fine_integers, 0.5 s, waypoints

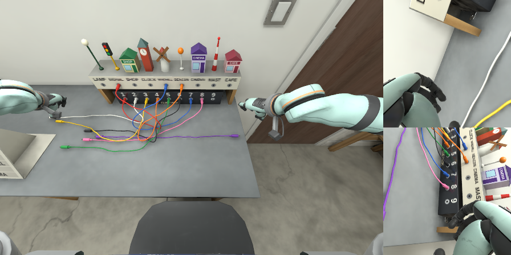R 480 -223 129, 30 -29 -91, 70 72 0, 22, tips 13 15 90, 14 64 91, 5 36 62. L 523 556 90, -2 41 -91, -100 -6 0, 22, tips 13 -15 90, 14 -64 91, 5 -37 63. Base. Head 0 46. Camera 167 1 503, 55 0 -83, 0 -100 0
48026,-22289,12859,10233,25291,-2245,2200,1345,1538,9038,1388,6376,9140,525,3619,6200,52272,55642,9018,-20466,19332,4452,2223,1323,-1532,9033,1350,-6369,9142,499,-3660,6271,0,0,0,25,7976

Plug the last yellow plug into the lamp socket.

48051,-22272,12865,10241,25294,-2233,2190,1419,1589,9037,1375,6396,9108,526,3619,6129,52942,64065,3509,-24122,15375,5264,2255,1325,-1490,9090,1287,-6357,9150,497,-3661,6282,3,-14,0,55,7964
